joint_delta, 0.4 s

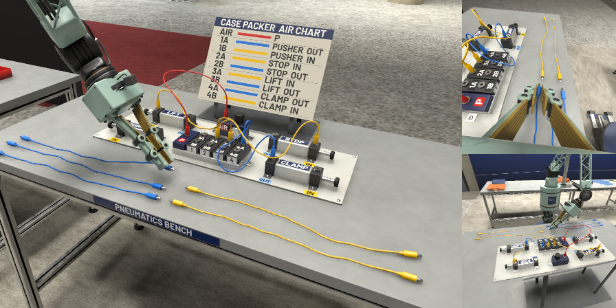R joints 0 53 99 -63 49 -35, 833 -227 67, 0 -67 -74, -100 5 -4, 12. Torso joints 167. Camera 128 -725 567, 80 34 -49, 41 -91 3

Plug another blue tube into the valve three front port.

R565444493648400420488
